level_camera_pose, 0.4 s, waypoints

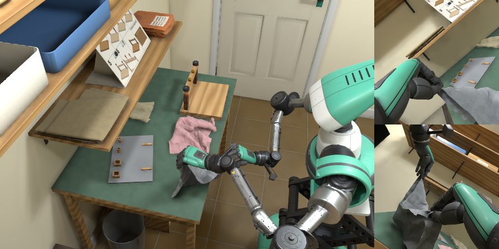R 162 1145 1006, -90 43 -9, -42 -90 -5, 0, tips 14 39 125, 20 51 126, 4 48 125, -13 47 122, -28 49 110. L -9 1039 922, -48 84 27, 73 55 -42, 0, tips 12 -43 124, 21 -49 125, 4 -49 126, -13 -47 122, -28 -49 110. Base. Camera 1286, 0 67 74, 100 0 0
R541786501410543491458410495000t500500500i500500500m500500500r500500500l500500500 L498760481452584527573555458000t500500500i500500500m500500500r500500500l500500500 B500500500

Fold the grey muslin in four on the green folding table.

R542774510416551480450414488000t503522491i500487495m500496498l500501500 L505757471456585529571553453000t504483493i499510496m501507496r500499500l500499500
